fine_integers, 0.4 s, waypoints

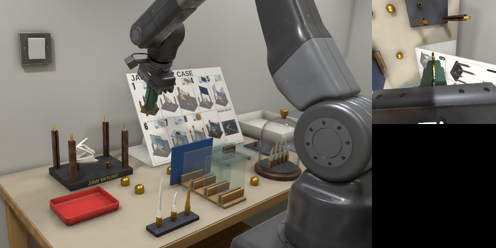R 656 -61 195, 37 -4 -93, 93 1 37, 3. Base. Camera -178 545 436, 72 -64 -27, -66 -75 4
65623,-6126,19474,19975,19966,3354,285,0,0,0

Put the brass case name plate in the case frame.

68083,3160,19051,21190,21147,2291,0,1,-1,0
